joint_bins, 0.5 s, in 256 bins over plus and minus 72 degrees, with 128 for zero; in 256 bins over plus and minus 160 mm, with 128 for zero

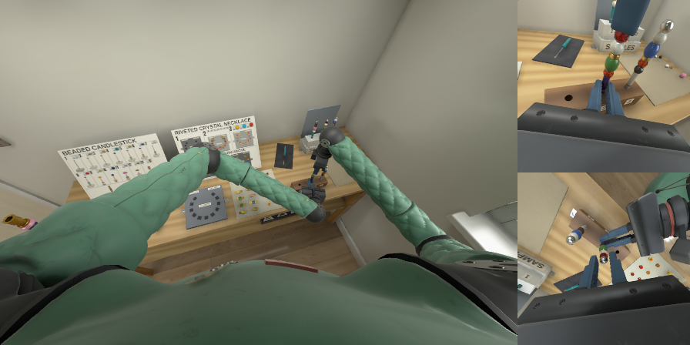R joints 14 41 -25 120 45 -108 155, 596 -299 171, 0 0 -100, -91 42 0, 21. L joints 60 -3 -121 92 -13 -90 -65, 589 -297 71, 92 -20 -33, -21 -98 0, 10. Torso joints 899. Base. Camera 134 -9 846, 56 -2 -83, -4 -100 0

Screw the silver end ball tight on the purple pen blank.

140 142 108 128 139 141 43 49 128 128 128 128 128 128 128 1 128 128 128 128
